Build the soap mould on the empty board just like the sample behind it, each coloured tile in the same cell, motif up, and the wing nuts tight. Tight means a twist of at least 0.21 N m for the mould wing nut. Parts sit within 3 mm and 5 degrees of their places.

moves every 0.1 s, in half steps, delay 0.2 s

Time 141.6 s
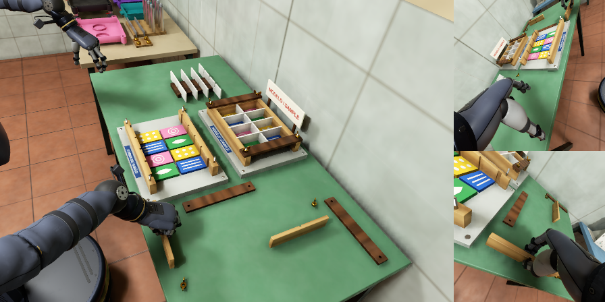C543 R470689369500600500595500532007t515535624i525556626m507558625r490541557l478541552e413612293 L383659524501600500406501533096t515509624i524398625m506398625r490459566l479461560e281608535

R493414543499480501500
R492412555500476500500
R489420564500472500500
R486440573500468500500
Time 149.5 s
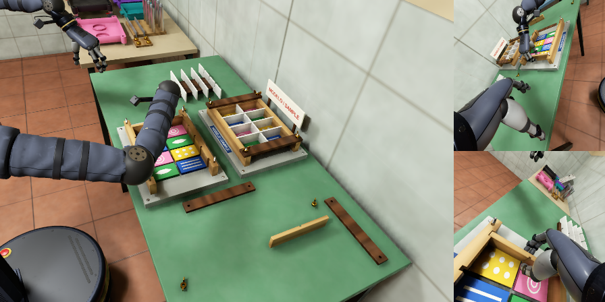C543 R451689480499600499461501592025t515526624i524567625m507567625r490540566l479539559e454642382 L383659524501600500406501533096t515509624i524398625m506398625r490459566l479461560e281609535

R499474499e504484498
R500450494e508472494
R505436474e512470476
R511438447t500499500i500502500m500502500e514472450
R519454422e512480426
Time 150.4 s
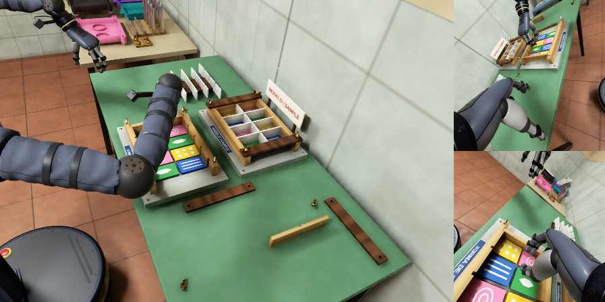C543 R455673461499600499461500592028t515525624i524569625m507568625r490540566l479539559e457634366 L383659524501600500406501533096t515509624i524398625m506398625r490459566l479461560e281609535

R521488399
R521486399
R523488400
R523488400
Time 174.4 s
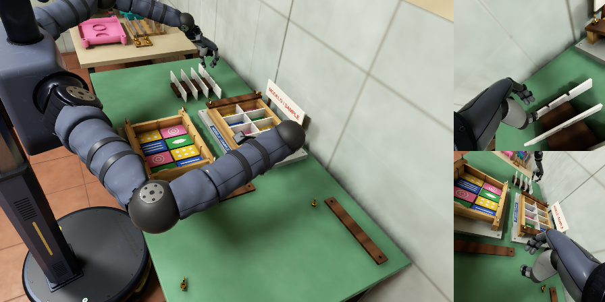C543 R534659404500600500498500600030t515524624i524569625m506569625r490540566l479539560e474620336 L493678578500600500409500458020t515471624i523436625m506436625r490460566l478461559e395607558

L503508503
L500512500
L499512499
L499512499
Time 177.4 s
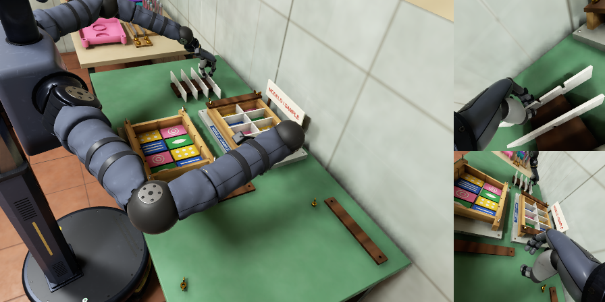C543 R534659404500600500498500600030t515524624i524569625m506569625r490540566l479539560e474620336 L493692578500600500410500457003t515464625i524446626m507446625r490460566l478461559e396615558

L500500500r500500497
Li498508497m500507497r500500497l501499497
Lt501485495m500507496r500500497
Lr500500497l500500498
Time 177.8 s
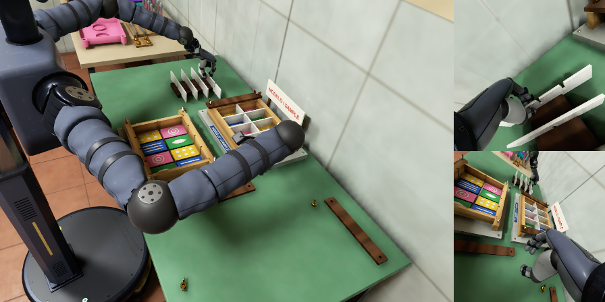C543 R534659404500600500498500600030t515524624i524569625m506569625r490540566l479539560e474620336 L493692578500600500410500457000t515461624i524446625m506446625r490460562l479461556e396615558

Lr500500497l500500498
L500498500
L500492500r500499498l500499498
L500484500
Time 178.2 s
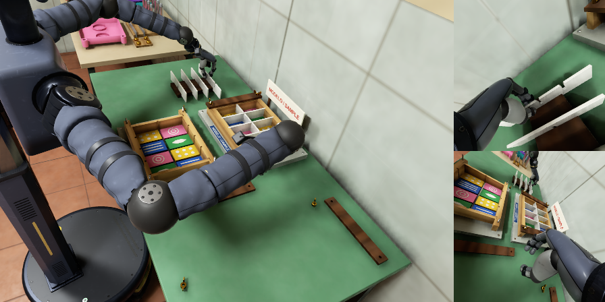C543 R534659404500600500498500600030t515524624i524569625m506569625r490540566l479539560e474620336 L493692578500600500410500457000t515461624i524446626m507446625r490460559l479460553e396615558

L499470499e499480501
L498458496m499507497r499499499l500499499e494466500
L495446482
L491438466
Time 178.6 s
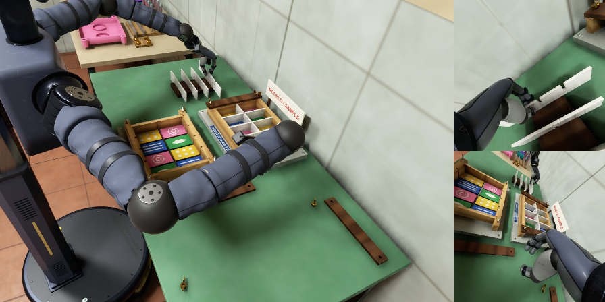C543 R534659404500600500498500600030t515524624i524569625m506569625r490540566l479539560e474620336 L493688578500600500410500457000t515461624i524446626m507446625r490459557l478459552e396613558

L484432447r500499499
L480430428
L480428420e480436492
L479430417e484438488
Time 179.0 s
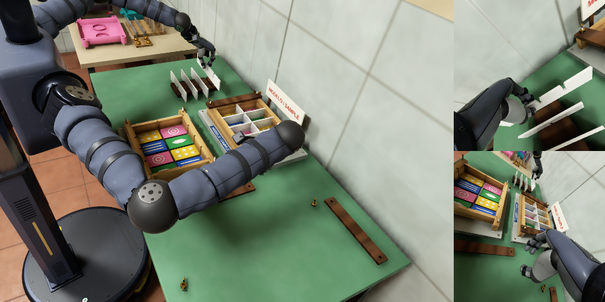C543 R534659404500600500498500600030t515524624i524569625m506569625r490540566l479539560e474620336 L491674568501600500410501457000t515461624i524446626m506446625r490458556l478458551e392602559

L478440413e488446486
L476454409e493454485
L475472402e498460482
L473484397
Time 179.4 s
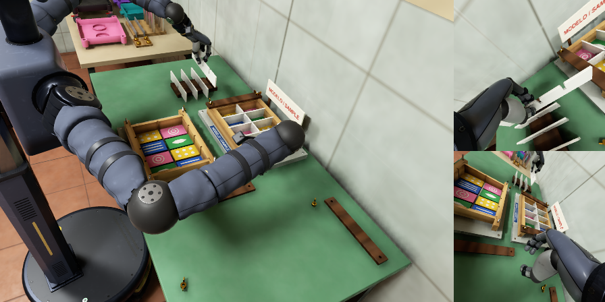C543 R534659404500600500498500600030t515524624i524569625m506569625r490540566l479539560e474620336 L486660550501600500410501457000t515461624i524446626m506446625r490458556l478458551e388589557

L473492395
L473498395
L473504395e527474468
L473506395e533474462
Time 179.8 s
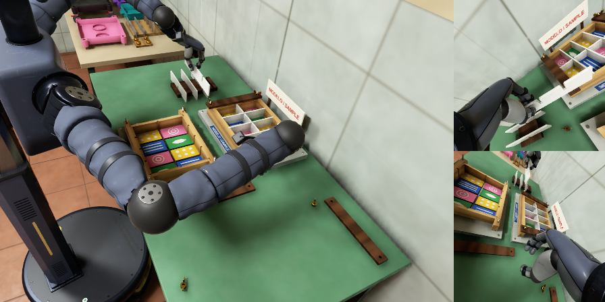C543 R534659404500600500498500600030t515524624i524569625m506569625r490540566l479539560e474620336 L480657527501600500410501457000t515461624i524446626m506446625r490458556l478458551e389581553

L472506396e537480461
L473508397e541484456
L473512397e547488451
L473516397e550494445
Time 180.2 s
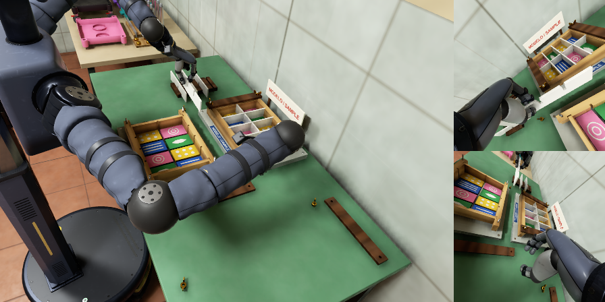C543 R534659404500600500498500600030t515524624i524569625m506569625r490540566l479539560e474620336 L474658506501600500410501457000t515461624i524446626m506446625r490458556l478458551e396576545

L473524397e554500441
L473532400e556506435
L475536402e561526442
L476536406e565560457
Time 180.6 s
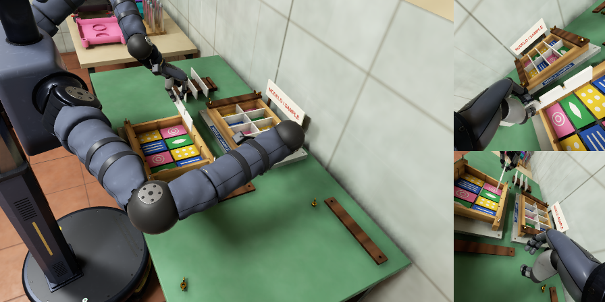C543 R534659404500600500498500600030t515524624i524569625m506569625r490540566l479539560e474620336 L467663481500600500410500457000t515461624i524446626m506446625r490458556l478458551e407574533

L480534423e559578473
L486532442e546576483
L491526463e531558488
L492518479e518538492
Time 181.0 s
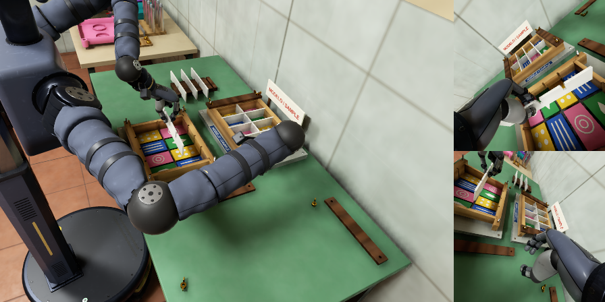C543 R534659404500600500498500600030t515524624i524569625m506569625r490540566l479539560e474620336 L463670462500600500410500457000t515461624i524446626m506446625r490458556l478458551e420585522

L496510490
hold
hold
hold
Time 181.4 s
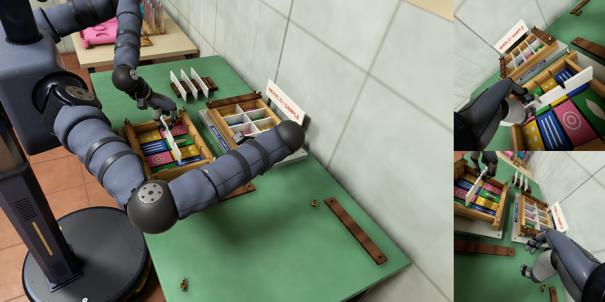C543 R534659404500600500498500600030t515524624i524569625m506569625r490540566l479539560e474620336 L461674457500600500410500457000t515461624i524446626m506446625r490458556l478458551e425594520

hold
L499508501498498496500e502514504
L497518503498498493500e504528507
L499516504500498494500e504528510
L502510504e503526511
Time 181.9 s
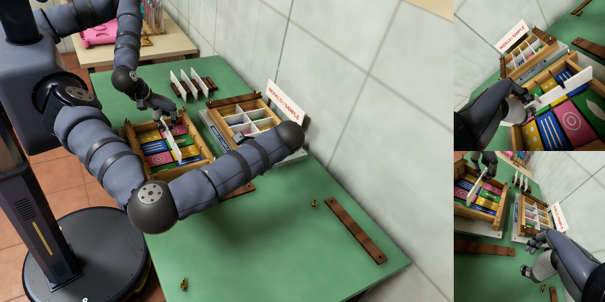C543 R534659404500600500498500600030t515524624i524569625m506569625r490540566l479539560e474620336 L461675458502600499410502456000t515461624i524446626m506446625r490458556l478458551e425596521

L497506500e503524506
L494504497e503524506
L500502497e502522507
L506502500e502520504
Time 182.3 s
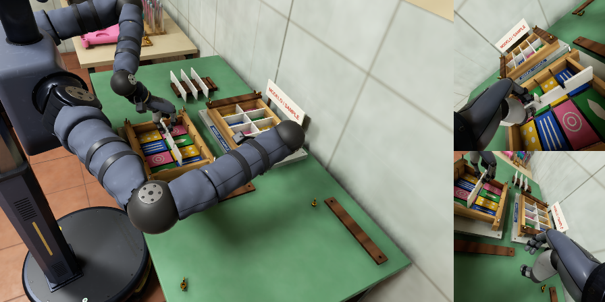C543 R534659404500600500498500600030t515524624i524569625m506569625r490540566l479539560e474620336 L461677458504600499410503456000t515461624i524446626m506446625r490458556l478458551e426602522

L501502499e502520504
L496502499e500522508
L497502500e500524506
L501502501e499520510
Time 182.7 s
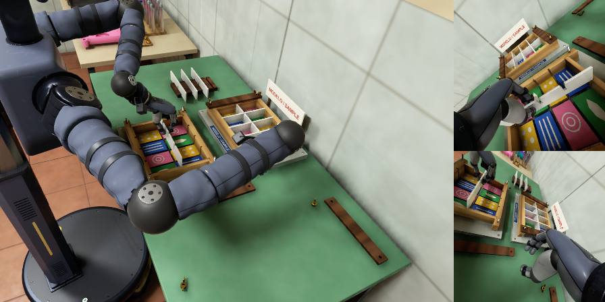C543 R534659404500600500498500600030t515524624i524569625m506569625r490540566l479539560e474620336 L461678458504600499410503456000t515461624i524446626m506446625r490458556l478458551e426606523

L500504503e499524507
L499506501e499524510
hold
L500502500
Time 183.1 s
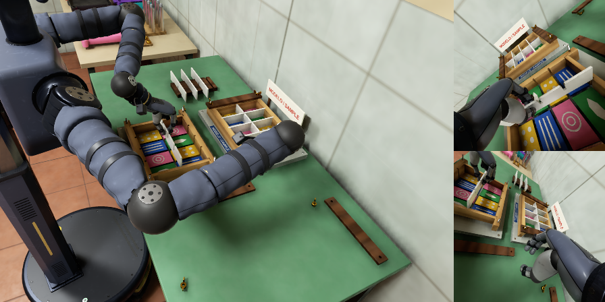C543 R534659404500600500498500600030t515524624i524569625m506569625r490540566l479539560e474620336 L461679458504600499410503456000t515461624i524446626m506446625r490458556l478458551e426612525

hold
hold
hold
Lt502489496i498507497m499506497e499510504
L500504500t501492498i499506498m499505498
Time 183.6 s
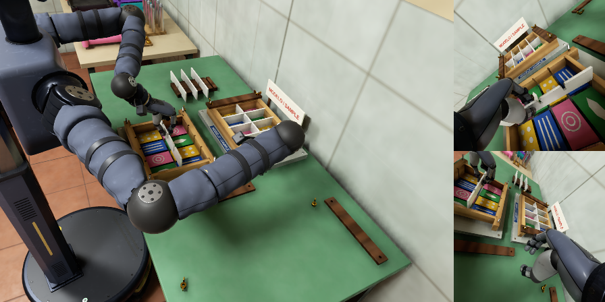C543 R534659404500600500498500600030t515524624i524569625m506569625r490540566l479539560e474619336 L461679458504600499410503456000t515461624i524446626m506446625r490458556l478458551e426613525

L500514500t501494498i499505498m500504498e500528503
L499520499t501495498i499504498m500503498e499536504
L497524500499500499500i499504499m500502499r500500501l501500501e497538503
L499524501t501495499i499503499r500500502l501501502e497534500
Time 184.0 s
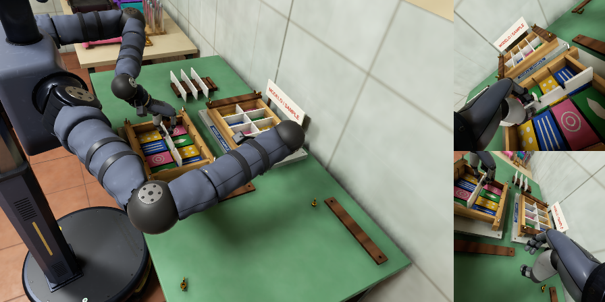C543 R534659404500600500498500600030t515524624i524569625m506569625r490540566l479539560e474620336 L461681458504600499410503456001t515462625i524446626m506446625r490458556l478458551e426617526

L500524500t501496499r500501503e497532500
L500524500r500501503l500501502e496534502
L500516500i500502499m500502499l500501502e496528502
L499508501t500497499r500500502e496522502
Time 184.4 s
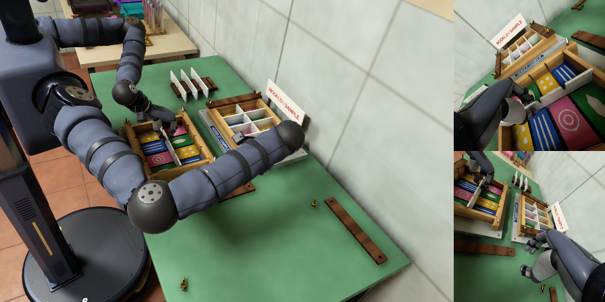C543 R534659404500600500498500600030t515524624i524569625m506569625r490540566l479539560e474620336 L461685458505600499410504456002t515463624i523446626m506446625r490458558l479459552e426625526

Ll501500501e494524503
Lm500501499l500500501
L500502500t500499500i500501500m500501500l500500499
Lt500501500i500499500m500499500r500500499l500500499
